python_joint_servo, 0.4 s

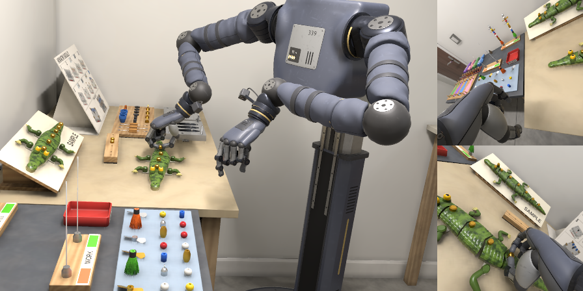R joints 41 67 -87 129 6 -78 107, 393 -298 28, 5 -2 -100, 89 -45 6, 1, tips 16 37 105, 18 60 108, 7 45 63, -10 43 56, -22 42 51. L joints 57 40 -87 130 22 -91 88, 419 100 103, 0 0 -100, -100 0 0, 34, tips 15 -13 124, 15 -80 125, 6 -43 74, -10 -41 66, -21 -39 60. Torso joints 794. Base. Camera 1177 1020 527, -58 -76 -29, -81 59 9
right.servo_j([0.709, 1.178, -1.520, 2.245, 0.098, -1.364, 1.870])
right.gripper.move(0.001)
right.move_thumb(0.016, 0.037, 0.105)
right.move_index(0.018, 0.060, 0.108)
right.move_middle(0.007, 0.045, 0.063)
right.move_ring(-0.010, 0.043, 0.056)
right.move_little(-0.022, 0.042, 0.051)
left.servo_j([0.990, 0.707, -1.522, 2.272, 0.378, -1.580, 1.536])
left.gripper.move(0.034)
left.move_thumb(0.015, -0.013, 0.124)
left.move_index(0.015, -0.080, 0.125)
left.move_middle(0.006, -0.043, 0.074)
left.move_ring(-0.010, -0.041, 0.066)
left.move_little(-0.021, -0.039, 0.060)
torso.move(0.794)
base.move(0.000, 0.000, 0.000)

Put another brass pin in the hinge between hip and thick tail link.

right.servo_j([0.699, 1.173, -1.527, 2.228, 0.092, -1.352, 1.875])
right.gripper.move(0.000)
right.move_thumb(0.022, 0.065, 0.084)
right.move_index(0.026, 0.028, 0.082)
right.move_ring(-0.011, 0.043, 0.056)
left.servo_j([0.992, 0.704, -1.521, 2.268, 0.382, -1.581, 1.534])
left.move_thumb(0.015, -0.012, 0.124)
left.move_middle(0.006, -0.044, 0.073)
left.move_little(-0.022, -0.039, 0.059)
